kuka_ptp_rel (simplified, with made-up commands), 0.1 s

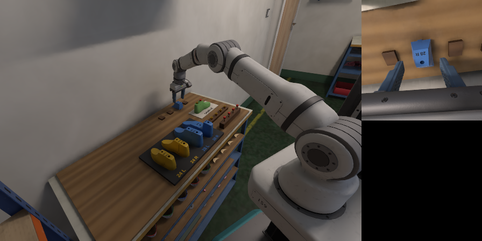R joints 90 67 47 3 56 -18, 66 -773 86, 5 -16 -99, 96 28 0, 61. Torso joints 574. Base. Camera 462 78 589, -34 -74 -58, -88 47 -8

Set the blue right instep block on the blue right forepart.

PTP_REL {A1 -0.03, A2 0.26, A3 0.00, A4 0.01, A5 -0.25, A6 0.01}
